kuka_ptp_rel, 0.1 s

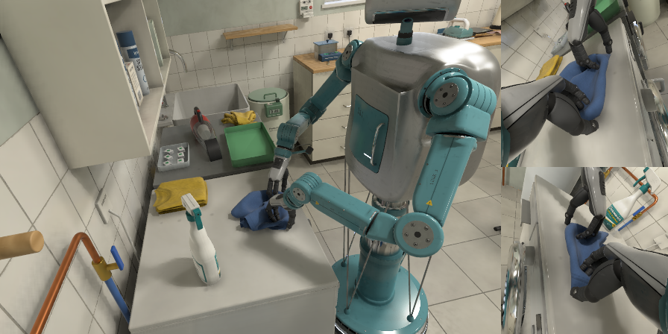R joints 27 33 -52 114 31 -63 13, 399 -74 868, 1 1 -100, 70 71 1, 38, tips 16 21 125, 21 76 126, 4 73 125. L joints 33 31 -52 106 42 -60 -2, 424 71 866, 1 -1 -100, -58 81 -1, 37, tips 15 -21 125, 21 -73 126, 4 -73 125. Torso joints 374. Base. Camera 578 795 1555, -8 -84 -53, -98 16 -10

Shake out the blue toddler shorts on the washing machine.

R: GRIP(19.3)
R: SET_thumb({thumb_x 0.0, thumb_y 1.1, thumb_z 0.0})
R: SET_index({index_x 0.2, index_y -1.8, index_z -0.3})
L: PTP_REL {A1 -0.06, A2 -0.03, A3 -0.03, A4 -0.06, A5 -0.06, A6 0.07, A7 -0.01}
L: GRIP(29.4)
L: SET_thumb({thumb_x 0.0, thumb_y -1.1, thumb_z 0.0})
L: SET_index({index_x 0.0, index_y 1.7, index_z 0.1})
L: SET_middle({middle_x 0.1, middle_y 1.2, middle_z 0.5})
